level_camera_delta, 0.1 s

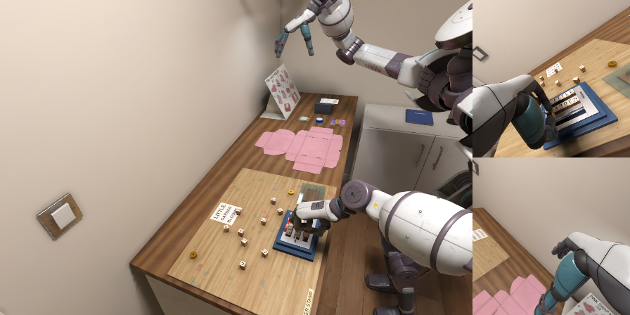R 240 269 1203, 0 100 0, -98 0 18, 119, tips 21 -14 152, 30 130 154, 6 130 155. L 179 708 574, -9 100 3, 93 10 -34, 3, tips 24 -41 133, 27 -73 135, 9 -56 78. Base. Camera 1644, -5 56 83, 100 8 0

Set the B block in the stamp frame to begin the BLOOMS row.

R500500500 L501508499501500499497t501492497i501507497m500500500 B500500500
